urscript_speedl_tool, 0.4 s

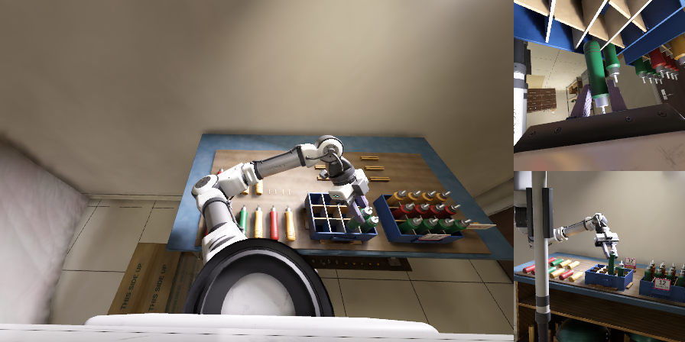R 308 489 218, 52 65 -55, 73 0 69, 30. Base. Camera 1451, 0 79 61, 100 0 0

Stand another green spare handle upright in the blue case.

speedl(in_tool([0.086, 0.000, 0.072, 0.00, 0.00, 0.00]), a=5)
rq_move(214)
set_base([0.000, 0.000, 0.000])
